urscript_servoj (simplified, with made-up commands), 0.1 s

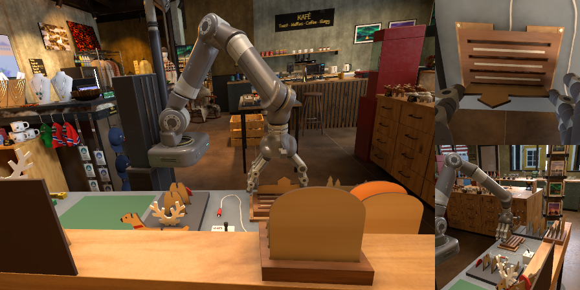R joints -13 28 -45 114 11 57 112, 500 -203 74, 0 -1 -100, -99 -12 0, 133, tips 0 -80 177, 30 95 176, 0 76 179, -30 95 176. Torso joints 728. Base. Camera 504 -911 454, -26 91 -32, 97 25 -8
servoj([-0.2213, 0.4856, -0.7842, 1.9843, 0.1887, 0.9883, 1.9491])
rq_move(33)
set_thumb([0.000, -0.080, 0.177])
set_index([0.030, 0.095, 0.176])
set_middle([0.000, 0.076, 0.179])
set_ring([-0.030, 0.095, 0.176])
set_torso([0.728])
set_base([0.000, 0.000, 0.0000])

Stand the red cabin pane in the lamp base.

servoj([-0.2180, 0.4900, -0.7807, 1.9847, 0.1944, 0.9835, 1.9461])
rq_move(58)
set_thumb([0.000, -0.045, 0.179])
set_index([0.030, 0.094, 0.176])
set_middle([0.000, 0.023, 0.178])
set_base([0.000, 0.000, -0.0001])
